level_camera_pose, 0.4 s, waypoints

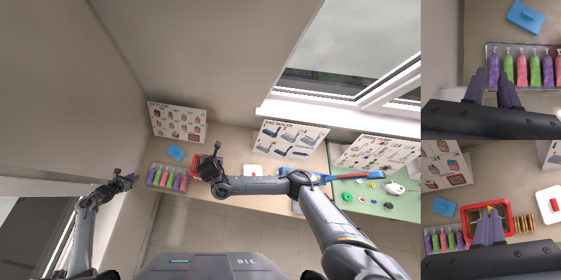R 13 692 175, 8 89 45, 99 0 -17, 2. L -469 894 106, 18 85 50, 94 0 -34, 26. Base. Head 0 69. Camera 1074, 0 93 36, 100 0 0
R503673294508589545599500483002 L383724277518585550594500466026 B500500500 E500500

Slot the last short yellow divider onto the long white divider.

R501709295508589545599500483000
